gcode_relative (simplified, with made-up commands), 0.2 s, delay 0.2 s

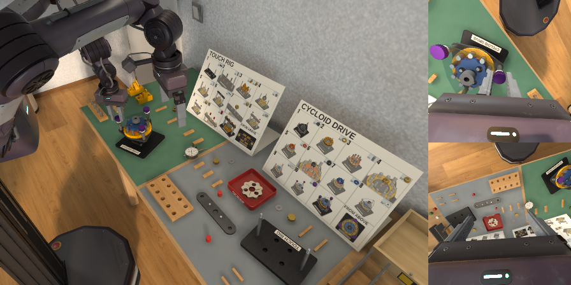R 485 -243 399, 0 0 -100, 0 100 0, 110. L 377 145 137, 0 0 -100, -81 58 0, 25. Base. Camera 297 -854 869, 33 65 -68, 89 -45 0

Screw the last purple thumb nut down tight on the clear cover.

T2 G91 G1 X0.0 Y0.0 Z0.0 A0.0 B0.0 C0.0 S39.9
